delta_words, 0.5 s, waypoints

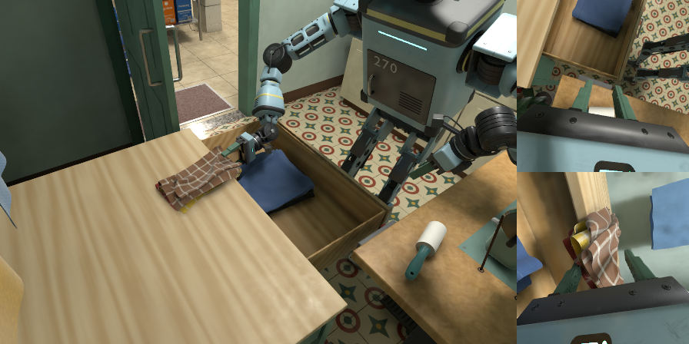R -80 802 921, -71 14 -69, -10 -99 -9, 75. L 438 563 639, -32 88 35, 75 1 66, 37. Base. Camera 974, 3 68 74, 100 -4 0

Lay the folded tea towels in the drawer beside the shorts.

R right 5 up 8 away 5 tipaway 0 close 31 L right 0 B500500500
